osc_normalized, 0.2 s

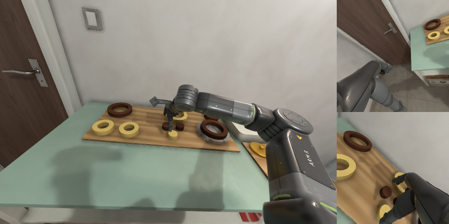R 562 -324 110, 11 -4 -99, 93 -35 12, 96, tips 15 -11 123, 24 103 125, 6 105 125, -10 40 66, -22 39 59. L 374 351 376, 0 0 -100, -100 0 0, 96, tips 15 12 123, 21 -106 124, 4 -106 125, -13 -107 122, -28 -104 102. Base. Head -32 21. Camera 187 -50 443, 69 -50 -52, -52 -85 12

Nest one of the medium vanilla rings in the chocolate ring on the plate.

[0.156, 0.240, -0.019, 0.008, 0.054, 0.144, -1.00, 0.000, 0.000, 0.000, 0.000, 0.000, 0.000, 0.000, 0.000, 0.000, 0.000, 0.000, 0.000, 0.000, 0.000, 0.000, 0.000, 0.000, 0.000, 0.000, 0.000, 0.000, -1.00, 0.000, 0.000, 0.000, 0.000, 0.000, 0.000, 0.000, 0.000, 0.000, 0.000, 0.000, 0.000, 0.000, 0.000, 0.000, 0.000, 0.000, 0.000, 0.000, 0.000]
